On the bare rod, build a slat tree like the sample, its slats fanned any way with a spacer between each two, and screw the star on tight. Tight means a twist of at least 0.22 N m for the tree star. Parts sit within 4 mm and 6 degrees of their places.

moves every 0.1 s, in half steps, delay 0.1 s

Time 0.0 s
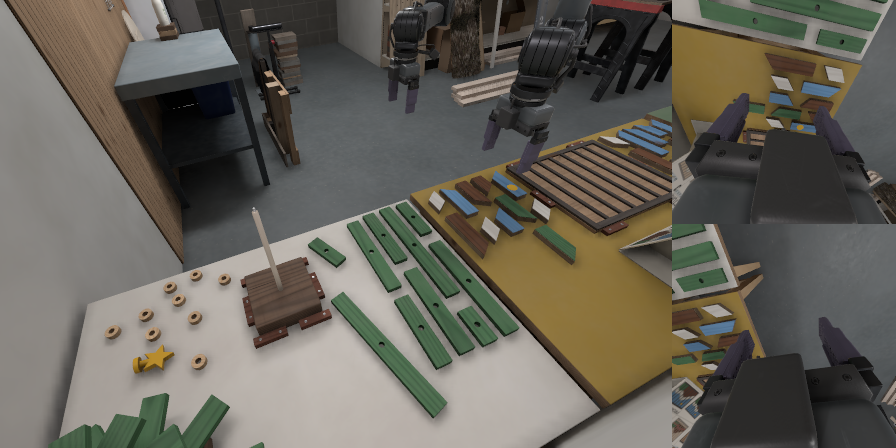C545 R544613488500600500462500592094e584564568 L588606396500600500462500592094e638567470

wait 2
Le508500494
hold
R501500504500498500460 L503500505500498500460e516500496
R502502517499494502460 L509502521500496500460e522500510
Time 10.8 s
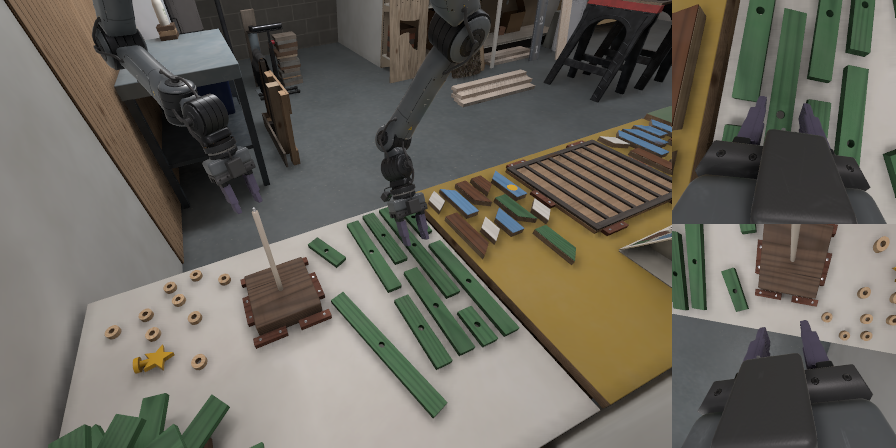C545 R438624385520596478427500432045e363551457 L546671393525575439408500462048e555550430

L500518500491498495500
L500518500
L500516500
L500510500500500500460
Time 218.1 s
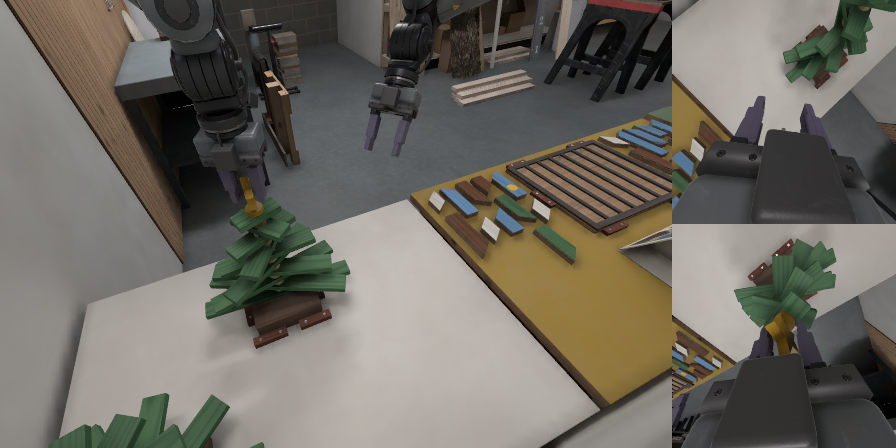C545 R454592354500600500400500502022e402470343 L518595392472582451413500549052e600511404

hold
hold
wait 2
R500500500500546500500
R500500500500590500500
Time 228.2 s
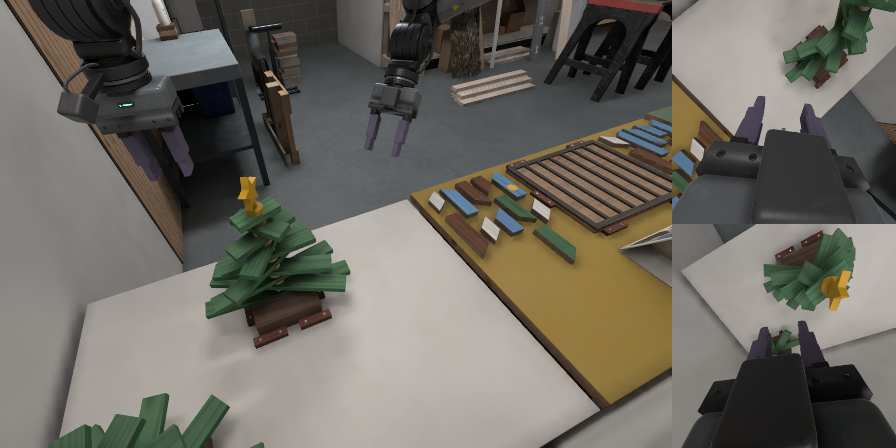C545 R431570345500600500598500518039e366469353 L518595392472582451413500549052e601511404

hold
hold
hold
hold
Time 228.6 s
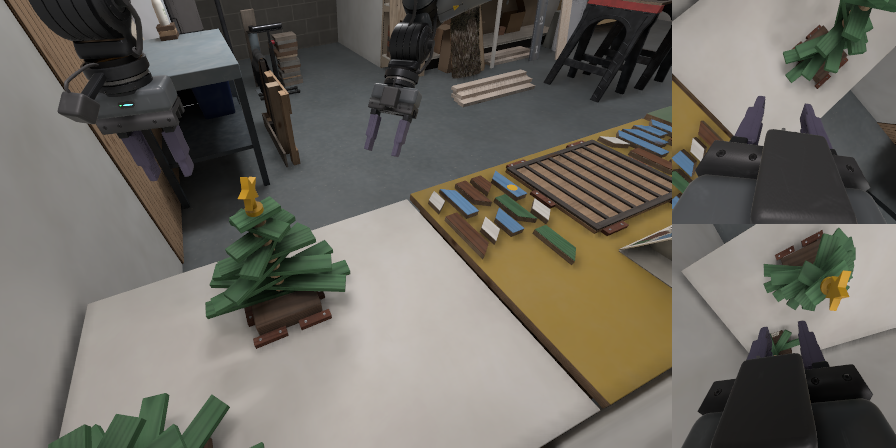C545 R431570345499600500598501518039e366469353 L518595392472582451413500549052e601511404

hold
hold
hold
hold
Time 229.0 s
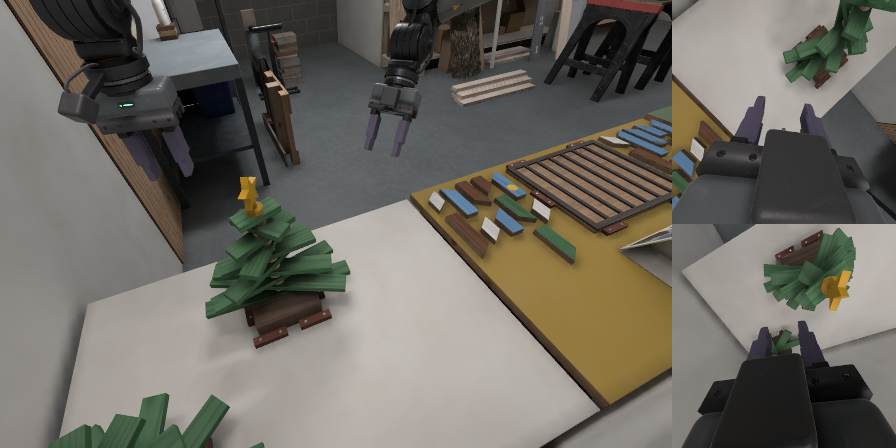C545 R431570345499600500598501518039e366469352 L518595392472582451413500549052e601511404

done
